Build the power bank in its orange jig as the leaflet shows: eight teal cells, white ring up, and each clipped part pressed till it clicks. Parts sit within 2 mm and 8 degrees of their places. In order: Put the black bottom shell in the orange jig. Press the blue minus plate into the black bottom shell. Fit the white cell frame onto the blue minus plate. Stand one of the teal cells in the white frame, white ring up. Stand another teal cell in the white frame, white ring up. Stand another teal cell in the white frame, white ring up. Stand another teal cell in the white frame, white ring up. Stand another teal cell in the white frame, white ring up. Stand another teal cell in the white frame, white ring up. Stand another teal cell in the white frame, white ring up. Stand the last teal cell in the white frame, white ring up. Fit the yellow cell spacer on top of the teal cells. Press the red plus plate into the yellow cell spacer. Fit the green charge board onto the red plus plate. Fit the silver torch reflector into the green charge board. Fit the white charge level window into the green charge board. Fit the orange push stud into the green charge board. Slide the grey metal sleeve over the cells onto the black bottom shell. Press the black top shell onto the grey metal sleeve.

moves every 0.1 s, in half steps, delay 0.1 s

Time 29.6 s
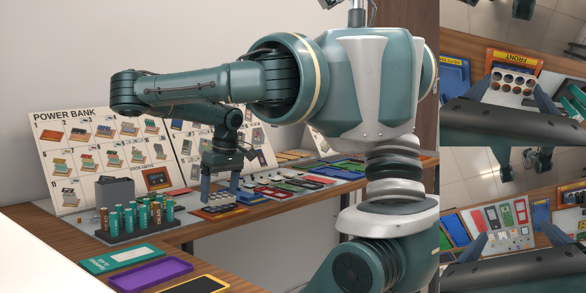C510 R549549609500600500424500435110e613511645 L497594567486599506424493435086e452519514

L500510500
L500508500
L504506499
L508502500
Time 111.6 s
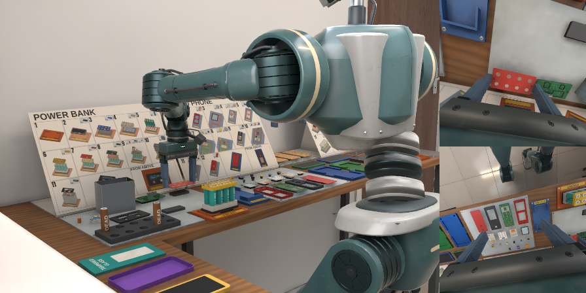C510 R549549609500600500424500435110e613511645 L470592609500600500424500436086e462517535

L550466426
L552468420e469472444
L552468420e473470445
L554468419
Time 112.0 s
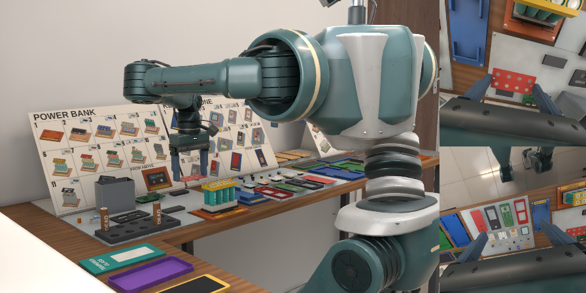C510 R549549609500600500424500435110e613511645 L480584593500600500424500436086e455511522

L554470419
L550472426
L544476433
L534484449
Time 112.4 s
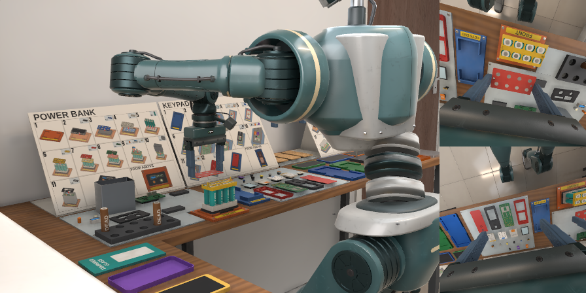C510 R549549609500600500424500435110e613511645 L492577574500600500424500436086e452508512

L521492466
L510496484e498490493
L503498495
hold
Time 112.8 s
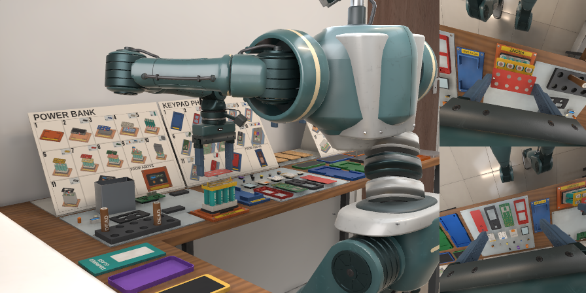C510 R549549609500600500424500435110e613510645 L495576570500600500424500436086e451507510

hold
hold
hold
hold
Re498510501 L505504495
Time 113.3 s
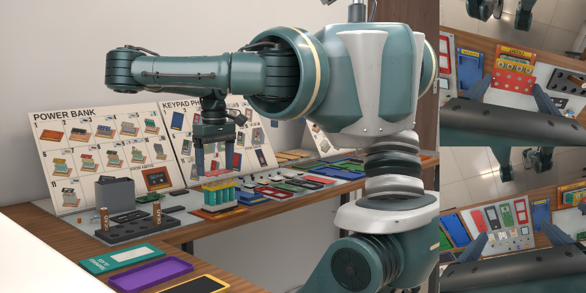C510 R549549609500600500424500435110e613510645 L495576570500600500424500436086e451507510

L511508488
L511506488
L506506491
L503512495
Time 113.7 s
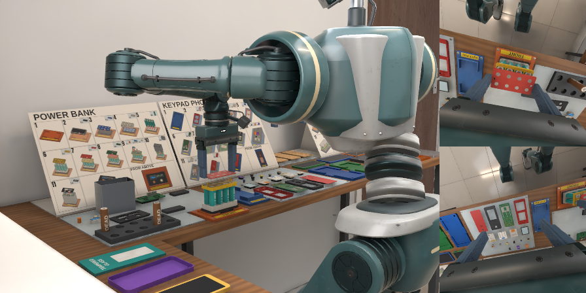C510 R549549609500600500424500435110e612511645 L497577568500600500424500436086e451509510

L501514498
L500514500
L500514500
L500514500
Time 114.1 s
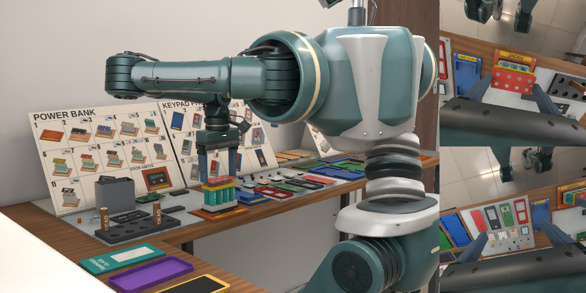C510 R549549609500600500424500435110e612511645 L497581567500600500424500436086e451510510

L502514501
hold
L499502502
hold
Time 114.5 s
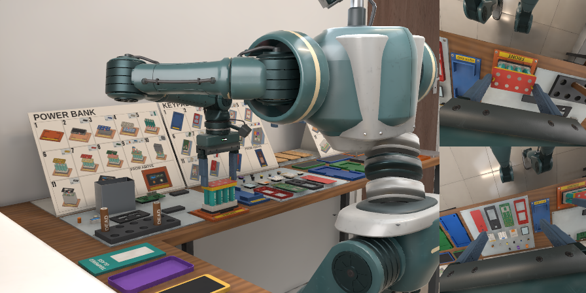C510 R549549609500600500424500435110e612511645 L498582568500600500424500436086e451511510

hold
hold
L500500500500500500510
L500500500500500500508
hold
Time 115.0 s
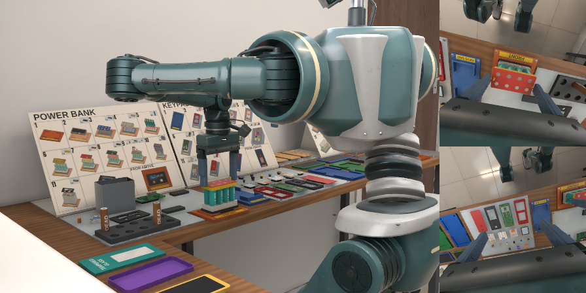C510 R549549609500600500424500435110e612511645 L498582568500600499424500436096e451511510

hold
hold
hold
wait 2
L496480501
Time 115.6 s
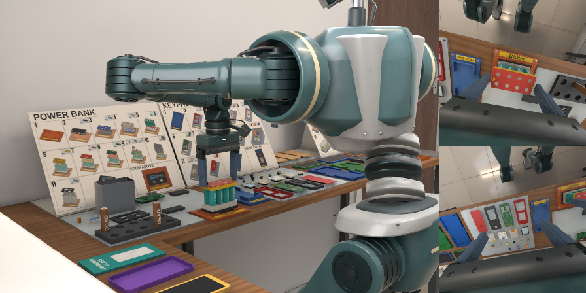C510 R549549609500600500424500435110e612511645 L498582568500600500424500436094e451511510

L488460505
L466466520500498500500
L442484532
L424496544500498500500
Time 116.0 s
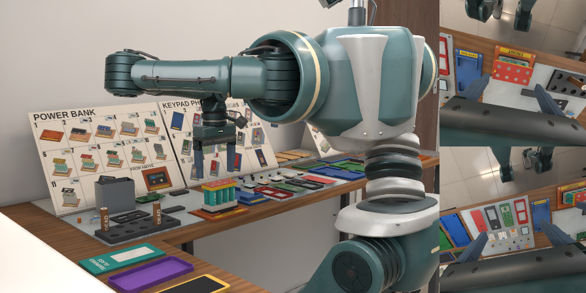C510 R549549609500600500424500435110e612511645 L492576571500600500424500435094e451509509

L415504550500496500500e501496504
L410506551
L408504552502498501500
L410506553502496501500
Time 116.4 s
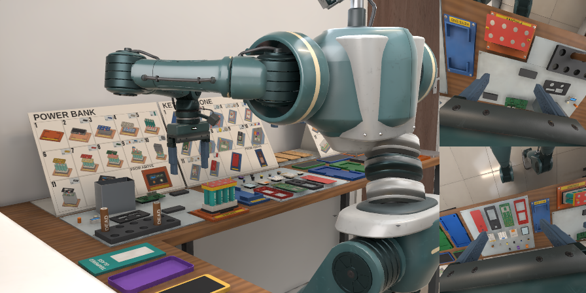C510 R549549609500600500424500435110e612512645 L470577583501600500426500433094e451509511

L410506551
L415506548499498502500
L424506544499498502500e516502543
L443504535
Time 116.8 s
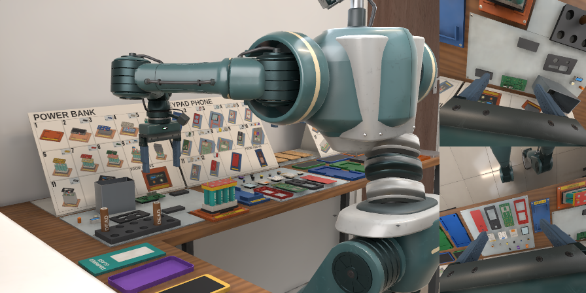C510 R549549609500600500424500435110e612511645 L454578592501600499427500432094e454511520

L463502523502498501500
L480502511
hold
hold
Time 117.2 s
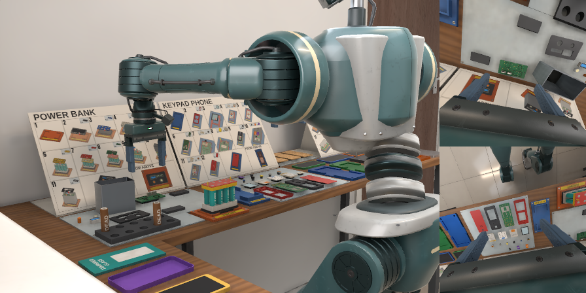C510 R549549609500600500424500435110e612511645 L446579597501600500428501431094e455512523

hold
hold
hold
hold
L500520500
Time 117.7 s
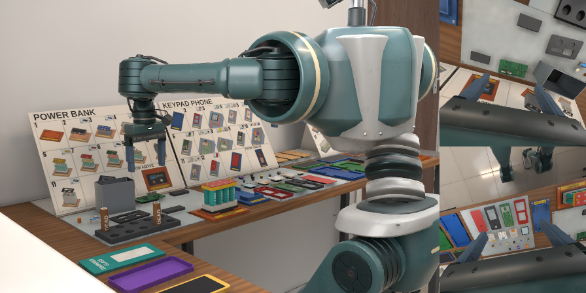C510 R549549609500600500424500435110e612511645 L447579597501600500428500431094e455512523

L500542500
L500554500
L500554500
L500556500
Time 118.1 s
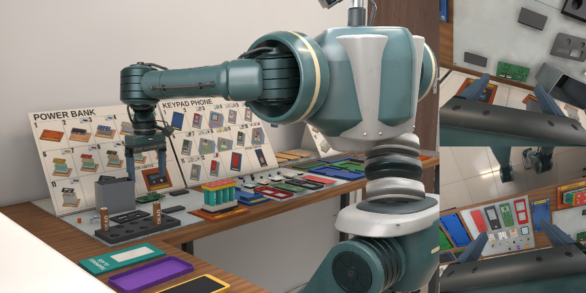C510 R549549609500600500424500435110e612511645 L447591597501600500428500431094e456517524

L502554501
L502546501
L500536500
L500520500
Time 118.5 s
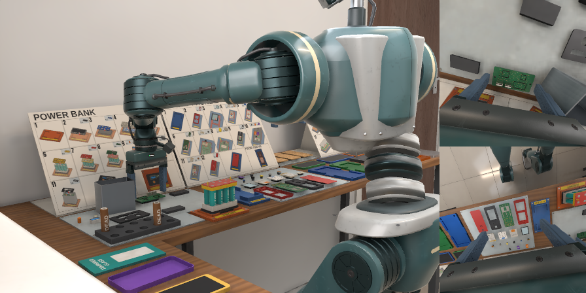C510 R549549609500600500424500435110e612511645 L447600597501600500428500431094e457523525

hold
hold
L500500500500500500493
hold
L500500500500500500493
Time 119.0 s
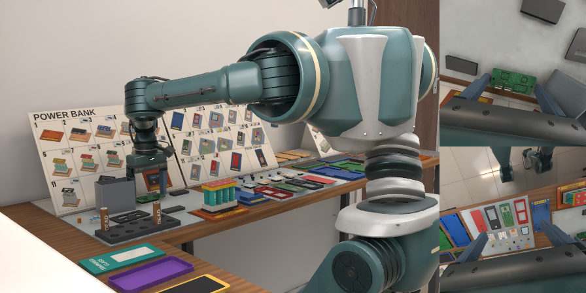C510 R549549609500600500424500435110e612511645 L447600597501600500428500431087e457523525

L500500500500500500493
hold
L500500500500500500493
L500500500500500500504
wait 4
L510484494e494482492
L522470487
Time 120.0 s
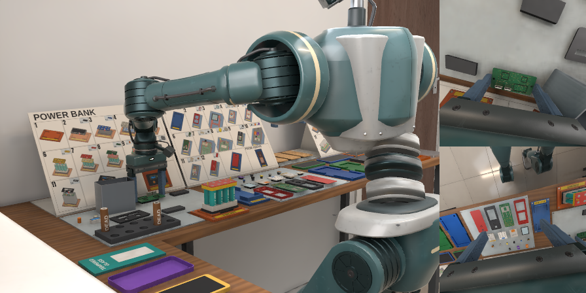C510 R549549609500600500424500435110e612511645 L448599596501600500428500431086e457522525

L541464476500502500500
L563466465
L575464459500502500500
L579464457498504499500
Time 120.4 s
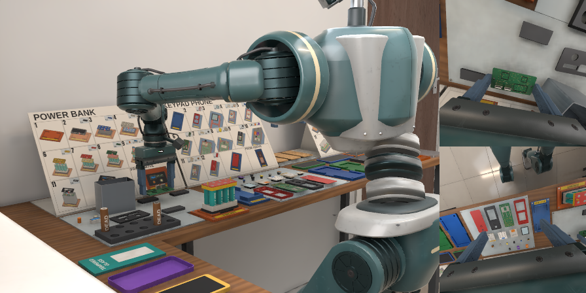C510 R549549609500600500424500435110e612511645 L458592591500600500427500432086e453517516

L582462455e489470470
L582462455500502500500
L582462453500504500500
L582462455
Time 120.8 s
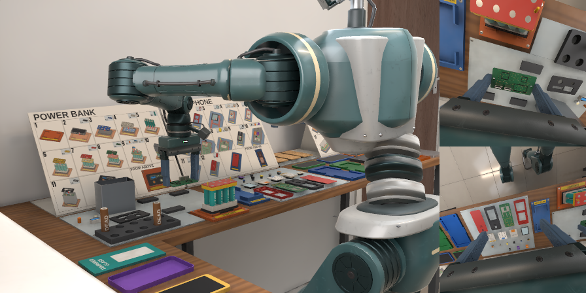C510 R549549609500600500424500435110e612512645 L476584581499600501425500434086e451511510

L577466460499502498500
L570472462
L553480470498502499500
L536488480
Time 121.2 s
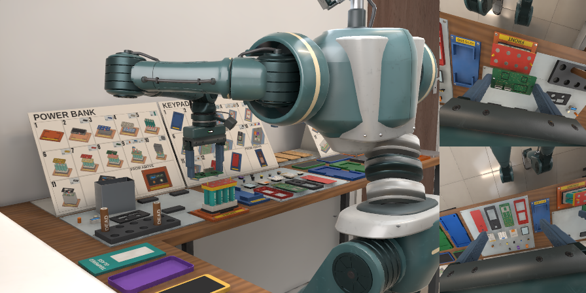C510 R549549609500600500424500435110e612512645 L492577572500600500424500435086e451509510

L519496492
hold
hold
hold
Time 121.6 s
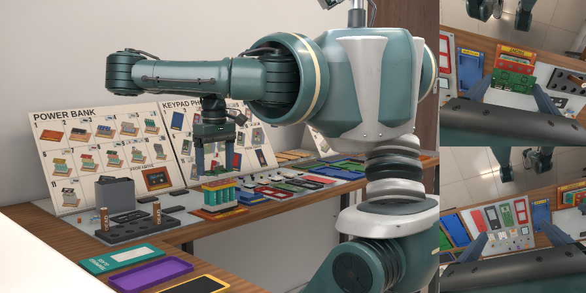C510 R549549609500600500424500435110e612512645 L495576570500600500424500435086e451509510

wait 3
L506504493
L512508487e497494495
L509508488e497496495
L506508493
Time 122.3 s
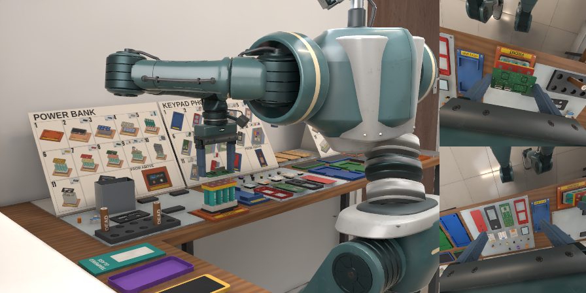C510 R549549609500600500424500435110e612511645 L497577568500600500424500435086e451508510

L503512495
L502512499
L500512500
L500514500
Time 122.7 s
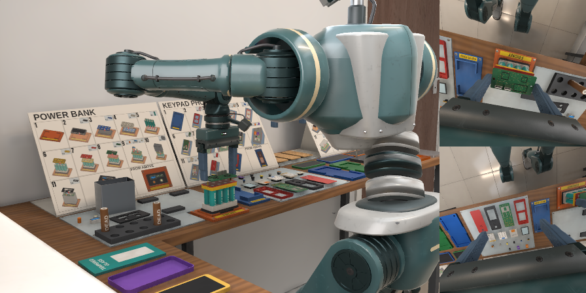C510 R549549609500600500424500435110e613511645 L498579567500600499424500435086e451510510

L500514500
L499512502
L500508500
hold
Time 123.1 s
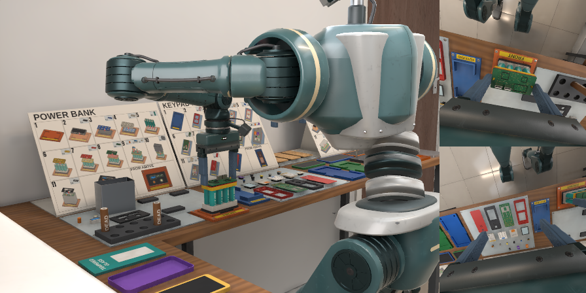C510 R549549609500600500424500435110e613511645 L498582568500600500424500435086e451511510

L500502500500500500500
hold
hold
L500502500500500500510
L500502500500500500508
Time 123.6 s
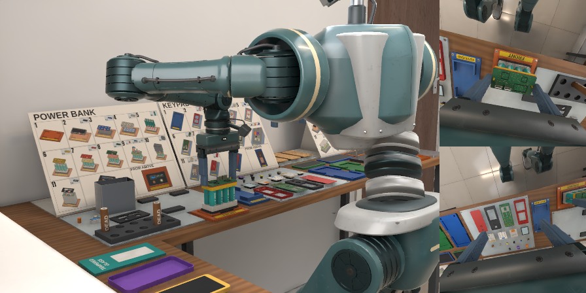C510 R549549609500600500424500435110e613511645 L498582568500600500424500435086e451511510

hold
hold
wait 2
L496478499
L490458497500500500493
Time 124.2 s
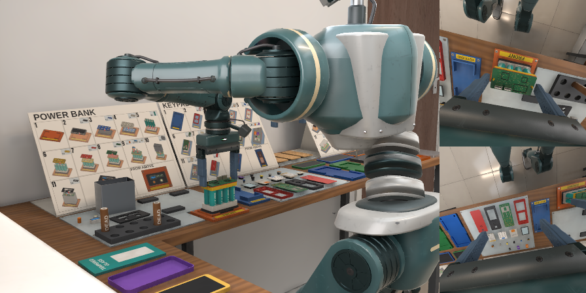C510 R549549609500600500424500435110e613511645 L498582568500600500424500435094e451510510

L467462493500502500500
L438480490500504500493
L415496486500506500500
L401508484500506500493
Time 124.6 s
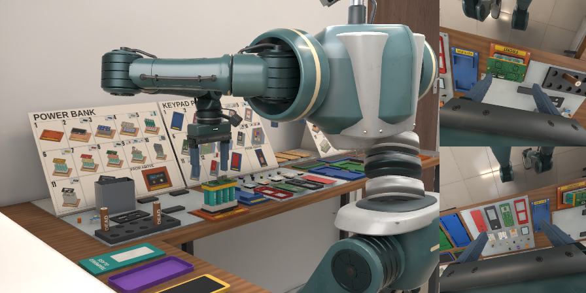C510 R549549609500600500424500435110e613511645 L485575565500600500422500438082e449508500

L397520483500506500500
L397528483500506500493
L397532483500506500500
L399534484499506502493
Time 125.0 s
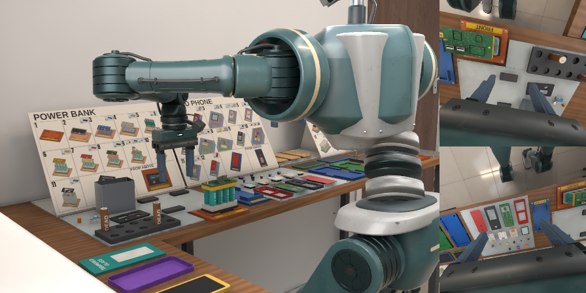C510 R549549609500600500424500435110e613511645 L465580562501600500419501441068e449511489

L401534484499508502500
L401534484500508500493
L399534484500506500500
L399534484499506502493
